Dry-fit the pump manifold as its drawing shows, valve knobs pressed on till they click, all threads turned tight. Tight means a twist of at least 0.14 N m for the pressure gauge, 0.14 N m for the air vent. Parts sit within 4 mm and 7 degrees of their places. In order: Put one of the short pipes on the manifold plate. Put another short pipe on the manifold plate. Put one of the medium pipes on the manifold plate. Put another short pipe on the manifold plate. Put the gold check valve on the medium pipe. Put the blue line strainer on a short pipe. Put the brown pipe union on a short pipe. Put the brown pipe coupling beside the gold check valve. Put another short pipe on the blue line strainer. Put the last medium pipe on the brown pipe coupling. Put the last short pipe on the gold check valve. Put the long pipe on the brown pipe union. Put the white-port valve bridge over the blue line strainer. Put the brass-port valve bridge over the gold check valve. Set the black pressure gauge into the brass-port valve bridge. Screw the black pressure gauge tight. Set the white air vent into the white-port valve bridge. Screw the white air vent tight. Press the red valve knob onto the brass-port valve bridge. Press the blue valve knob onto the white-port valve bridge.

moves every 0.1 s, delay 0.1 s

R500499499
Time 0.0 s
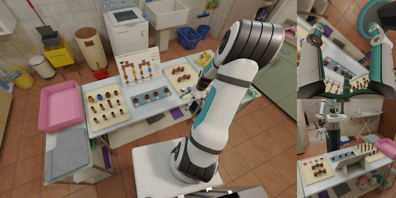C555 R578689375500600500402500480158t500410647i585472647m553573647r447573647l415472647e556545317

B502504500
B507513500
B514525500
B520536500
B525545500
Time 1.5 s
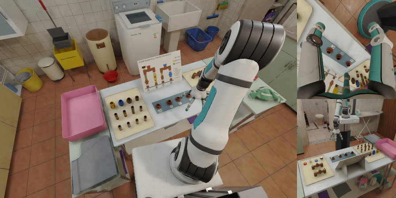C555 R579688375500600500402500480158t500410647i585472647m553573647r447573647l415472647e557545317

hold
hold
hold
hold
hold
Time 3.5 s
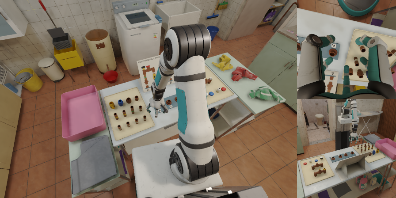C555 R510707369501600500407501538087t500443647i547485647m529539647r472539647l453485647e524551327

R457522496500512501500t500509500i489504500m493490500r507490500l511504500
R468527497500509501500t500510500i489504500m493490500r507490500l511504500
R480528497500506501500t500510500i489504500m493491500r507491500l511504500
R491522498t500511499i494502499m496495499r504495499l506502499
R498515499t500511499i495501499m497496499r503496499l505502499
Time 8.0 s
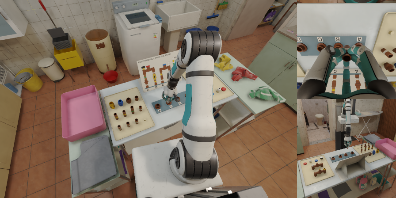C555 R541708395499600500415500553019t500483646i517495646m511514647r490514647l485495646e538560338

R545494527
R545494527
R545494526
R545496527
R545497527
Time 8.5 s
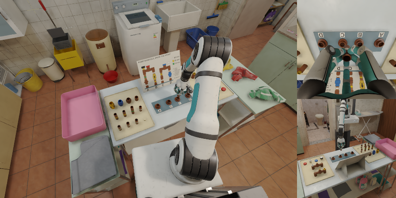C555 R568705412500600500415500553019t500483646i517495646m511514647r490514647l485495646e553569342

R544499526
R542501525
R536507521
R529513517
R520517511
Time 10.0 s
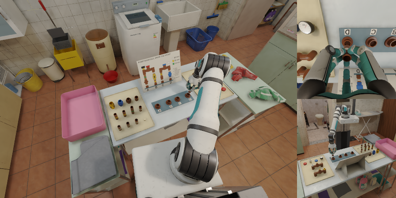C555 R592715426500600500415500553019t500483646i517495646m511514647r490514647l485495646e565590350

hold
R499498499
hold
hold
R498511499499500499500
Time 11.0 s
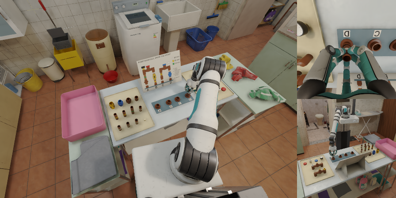C555 R591724426501600499415501553019t500483646i517495646m511514647r490514647l485495646e565596351

R500509499
R500508499t500515491i479506488l516504491
hold
R499500499
hold
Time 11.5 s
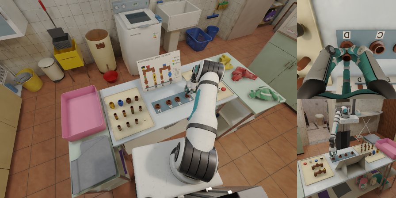C555 R591728426501600499415501553019t500483646i517495646m511514647r490514647l485495646e565600352

hold
R500499499t500512494i484505491m488486490r512487490l512504493
Rt500504498i494502497m496495497r504495497l504501498
R500498499t500499500i500499500m500501500r500501500l499500500
R500497499i501500500
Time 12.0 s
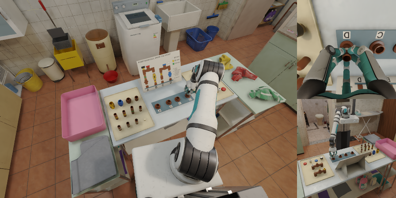C555 R591728426501600499415501553021t500482646i518494647m512515647r489515647l483495646e565600352

R500497499t500499500m500500499r500500499
R500495499i500500499m500500499r500500499l500500499
R499486498t500497499i502499499m501502499r499502499l497499499
R497476497501500501500t500493500i506497500m504505500r496506500l493497500
R487469492t500491500i508497500m505507500r494508500l491497501
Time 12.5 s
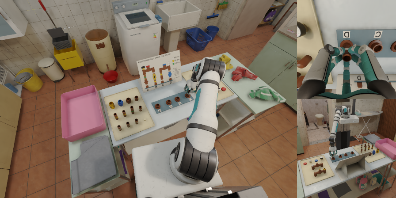C555 R590724426501600499415501553026t500479646i520494646m513517646r488517646l481494645e565598352

R475468484t500494500i506498500m503505500r496505500
R463474478i503499500
R456483474
R453490472500500500500
R453493471
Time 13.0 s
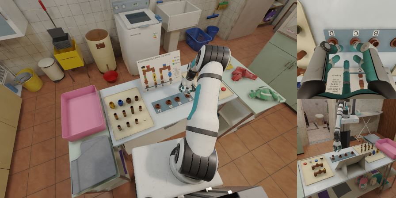C555 R573712416500600500415500553040t500472646i527491646m516523646r484523646l473491647e558578347

R453496470
R452497470
R452498471
R453499471
R453500471
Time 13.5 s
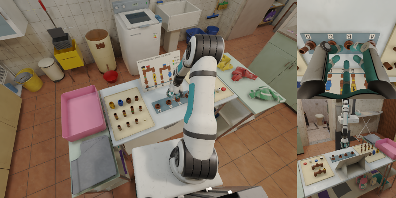C555 R545710399501600500415500553040t500472646i527491646m516523646r484523646l473491647e542564340

R453500471
R453500471
R453500471
R453500471
R453501471
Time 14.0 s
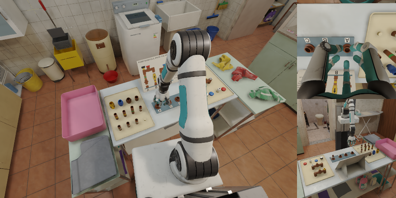C555 R521710386501600500415500553040t500472646i527491646m516523646r484523646l473491647e530559336

R454501471
R454502471
R454503471
R453504471
R454507471
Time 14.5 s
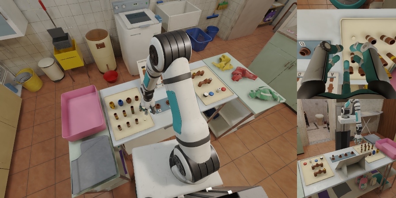C555 R495712370501600500415500553040t500472646i527491646m516523646r484523646l473491647e514557330

R457511473
R466516479
R476519485
R488518491
R497514497
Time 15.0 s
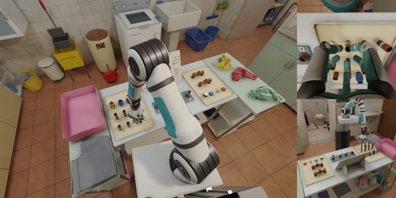C555 R476721359501600500415501553040t500472646i527491646m516523646r484523646l473491647e498564328

R501507499
hold
R501499499
hold
hold
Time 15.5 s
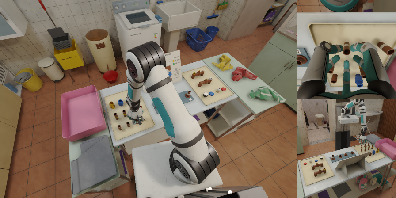C555 R476723359500600500415500553040t500472646i527491646m516523646r484523646l473491647e497565329

hold
R502499500
R503500500
hold
hold
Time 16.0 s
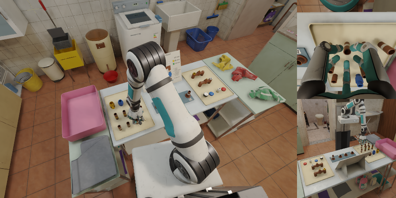C555 R477723359500600500415500553040t500472646i527491646m516523646r484523646l473491647e498565329

hold
R501508498t500502500i497501500m498498500r502498500l503501500
R501516498t500504500i496501500m497496500r502497500l505502500
R501517498i496501500r502497500
R500512499t500504500i495501500m497496500r502496500l505502500
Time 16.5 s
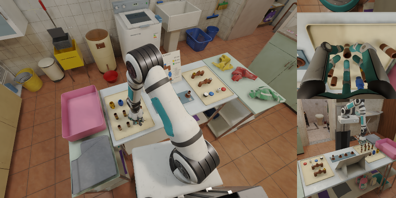C555 R477728359500600500415500553035t500475646i524492646m515521647r485521646l476492647e496568331

R501506499t500504500i496502500m497496500r502496500l505501500
Ri495502500m497496500r503496500l505501500
Rt500504501i495502500m497496500r503497500l505502500
Rt500504501i495501500m497496500r503496500l505502500
Rt500504500i497501500m500499500r501500500l501500500
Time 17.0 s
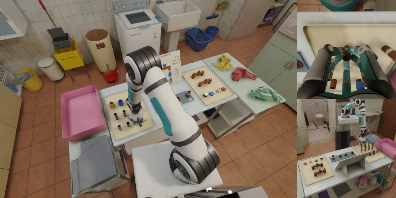C555 R477731358500600500415500553024t500480647i518494647m511516647r488516647l482494647e495571332

Rt500501499i498501499m499498499r501499499l503501498
R501500499t500506496i490503494m493491494r506492495l511504494
Rt500511493i483505489m488484489r511485490l518506489
R501498500t500515492i478507486m486481486r513482487l523507486
R501489500i479506487
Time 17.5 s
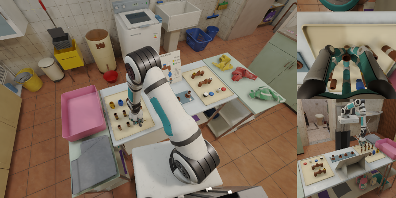C555 R476731358500600500415500553020t500483646i516495646m510515647r489515646l484495647e495571332

R503479500t500513493l521508487
R510470505r513484488
R520467512
R531471518
R539478523
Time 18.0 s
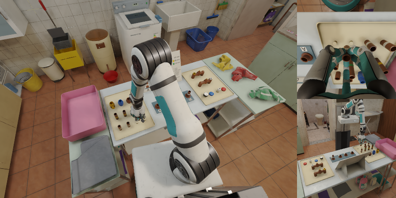C555 R484717364500600500415500553019t500483646i517495646m511514647r489514646l484495646e505560329

R543484527
R544488528
R545490528
R546491527
R546492528
